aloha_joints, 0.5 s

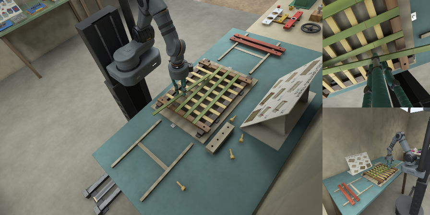R joints -90 101 28 121 -10 36 -41, 368 98 66, -1 0 -100, 36 -93 0, 30. Torso joints 764. Base. Camera 897 -393 869, -53 33 -78, 70 69 -18
[-1.577, 1.764, 0.491, 2.113, -0.167, 0.629, -0.715, 0.23, 0.764, 0.000, 0.000, 0.000]

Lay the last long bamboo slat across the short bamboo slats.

[-1.671, 1.542, 0.486, 2.165, -0.148, 0.573, -0.538, 0.16, 0.763, 0.000, 0.000, 0.000]
